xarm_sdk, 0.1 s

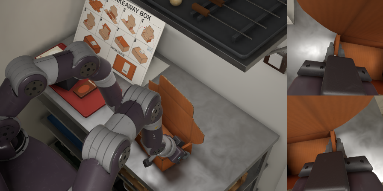R 535 -115 33, 60 -10 -79, -16 -99 1, 14. L 570 93 33, 61 -9 -79, -16 -99 -1, 14. Base. Camera -163 -623 1311, 46 47 -75, 71 -70 0
right.set_servo_cartesian([535.1, -114.6, 33.1, 179.6, -37.8, -9.0])
right.set_gripper_position(126)
left.set_servo_cartesian([569.7, 93.4, 32.9, -179.3, -38.1, -9.9])
left.set_gripper_position(122)
base.move(0.0, 0.0, 0.0)

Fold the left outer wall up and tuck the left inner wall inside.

right.set_servo_cartesian([535.6, -116.1, 32.4, 179.7, -37.8, -9.1])
right.set_gripper_position(261)
left.set_servo_cartesian([570.2, 94.6, 25.2, -179.3, -38.1, -9.3])
left.set_gripper_position(94)
base.move(0.2, -0.1, 0.0)
